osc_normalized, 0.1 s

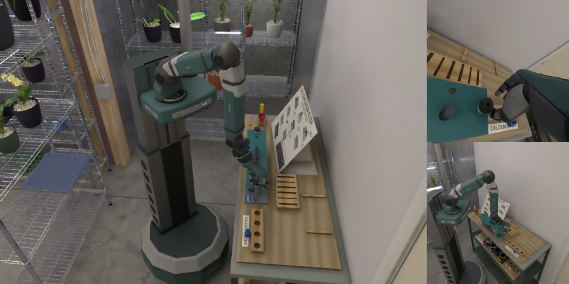R 496 132 145, 2 1 -100, 97 26 2, 18, tips 8 25 124, 15 72 126, 6 43 74. Base. Camera 1232 -622 1236, -63 45 -63, 60 80 -3

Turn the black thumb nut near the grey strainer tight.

[-0.013, 0.035, -0.001, 0.000, -0.001, 0.025, 0.46, 0.011, -0.003, 0.001, 0.000, 0.000, 0.000, 0.000, 0.000, 0.000, 0.000, 0.000, 0.000]
